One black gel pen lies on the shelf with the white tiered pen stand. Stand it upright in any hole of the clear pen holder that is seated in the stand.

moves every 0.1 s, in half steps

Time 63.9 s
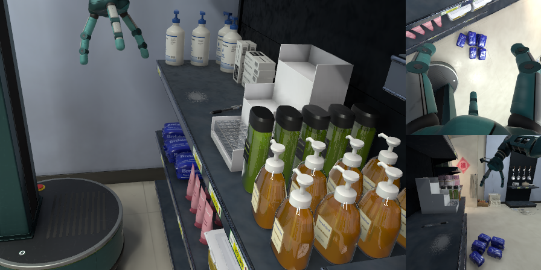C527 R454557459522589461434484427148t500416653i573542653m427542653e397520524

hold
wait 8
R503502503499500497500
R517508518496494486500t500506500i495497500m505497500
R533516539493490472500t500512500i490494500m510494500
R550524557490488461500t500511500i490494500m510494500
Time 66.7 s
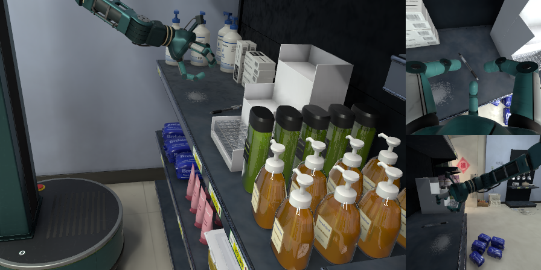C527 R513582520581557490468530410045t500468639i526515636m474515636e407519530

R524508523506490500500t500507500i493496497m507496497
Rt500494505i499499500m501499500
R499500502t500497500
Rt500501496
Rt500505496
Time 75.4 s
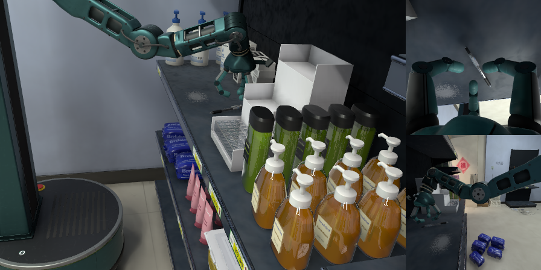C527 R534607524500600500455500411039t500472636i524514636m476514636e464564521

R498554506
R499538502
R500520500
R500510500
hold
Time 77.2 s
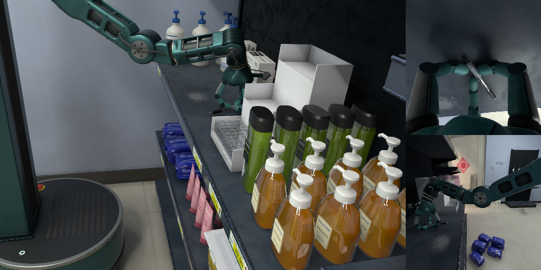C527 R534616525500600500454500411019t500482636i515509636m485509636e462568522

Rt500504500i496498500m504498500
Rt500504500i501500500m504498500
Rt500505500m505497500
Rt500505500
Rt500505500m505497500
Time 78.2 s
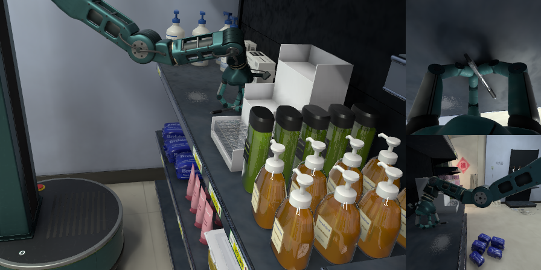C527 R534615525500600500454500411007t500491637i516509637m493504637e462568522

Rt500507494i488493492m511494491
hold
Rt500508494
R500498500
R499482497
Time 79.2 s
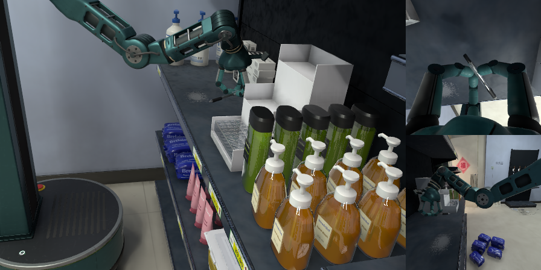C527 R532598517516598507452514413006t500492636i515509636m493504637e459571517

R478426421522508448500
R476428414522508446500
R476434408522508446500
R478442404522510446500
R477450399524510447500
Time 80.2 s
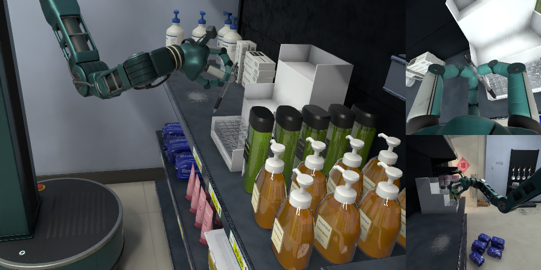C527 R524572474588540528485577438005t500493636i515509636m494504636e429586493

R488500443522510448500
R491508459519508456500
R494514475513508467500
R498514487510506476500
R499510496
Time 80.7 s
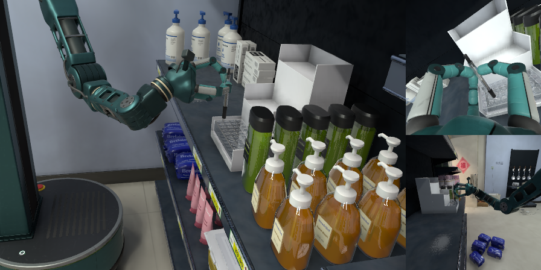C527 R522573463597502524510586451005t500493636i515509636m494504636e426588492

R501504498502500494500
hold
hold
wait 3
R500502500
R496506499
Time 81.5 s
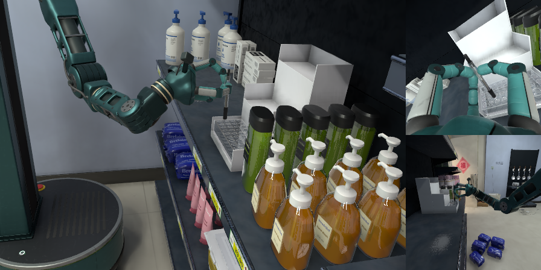C527 R522573463597500524512587452005t500493636i515509636m494504636e426587492

R494510498
R496512499
R499512502
R499510502
R499512502
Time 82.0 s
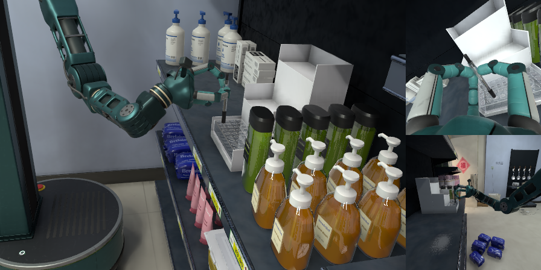C527 R521576463597500524512587452005t500493636i515509636m494504636e426587492

R500512500
R500512500
R500510500
R500512500
R500512500
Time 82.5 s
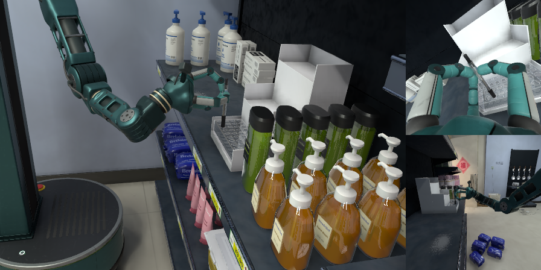C527 R521579463597500524512587452005t500493636i515509636m494504636e426587491

R500512500
R500512500
R500512500
R500512500
R500510500
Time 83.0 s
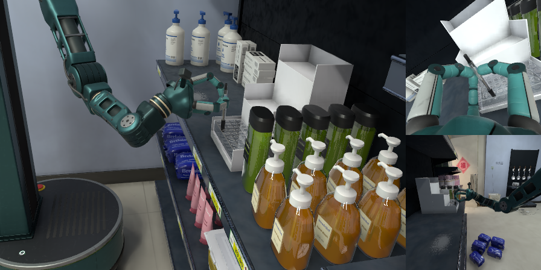C527 R521582463597500524512587452005t500493636i515509636m494504636e427587491

R500512500
R500512500
R500512500
R500508500
hold
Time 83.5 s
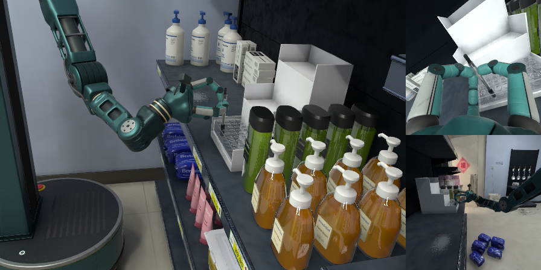C527 R521585463597500524512587452005t500493636i515509636m494504636e427586490

hold
hold
Rt500505496i490494494m508495493
Rt500496499i497498497m499501497
Rt500485501i505503499m488507499
Rt500481501i508505500m483510500
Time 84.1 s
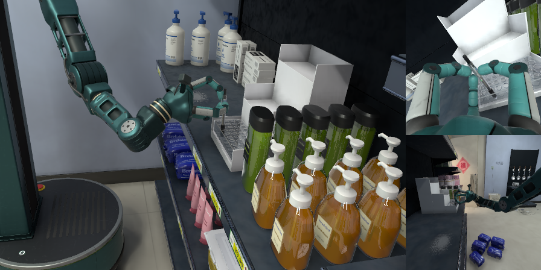C527 R521585463597500524512587452011t500487635i516509636m491505635e427586490

Rt500483502i509505501m483510502
Rt500493500i505503501m491505501
hold
Rm501500500
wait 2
R490498499
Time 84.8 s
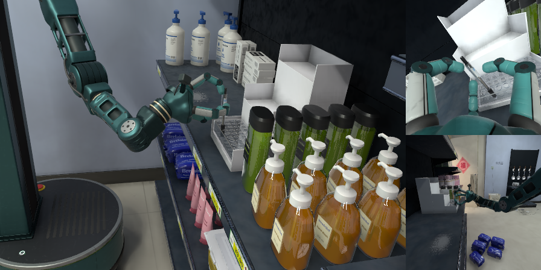C527 R521585463597500524512587452038t500472636i524514636m476514636e427586490

R468492494
R449486487497500508500
R437478485495500521500
R437468485492500535500
R439460488488500547500
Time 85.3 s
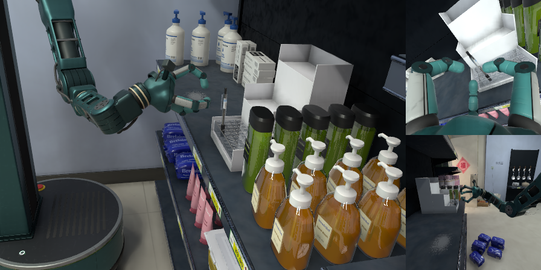C527 R508580460595518524497585448038t500472636i524514636m477514636e418592492

R445456488487500551500
R451454488490500549500
R460458488492500544500
R469464492492500535500
R478474497494500525500
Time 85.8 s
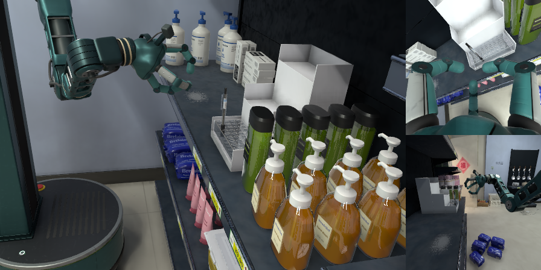C527 R497571456581555520466572440038t500472636i524514636m477514636e417587485

hold
hold
hold
hold
hold
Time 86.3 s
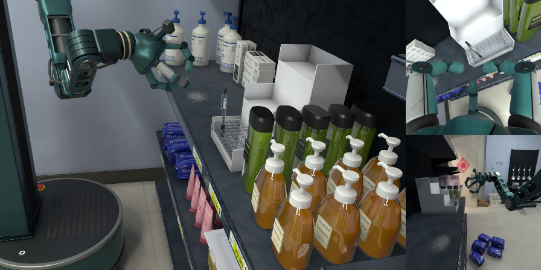C527 R496571457580557519464571439038t500472636i524514636m477514636e417586484

hold
hold
hold
hold
hold
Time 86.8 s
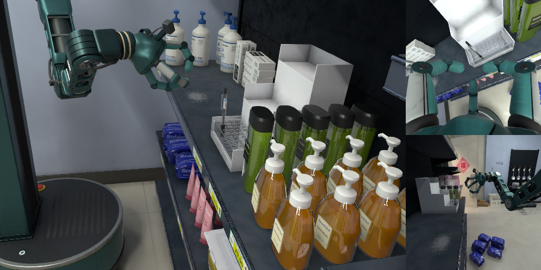C527 R496571457580557520464571439038t500472636i524514636m477514636e417586484

done
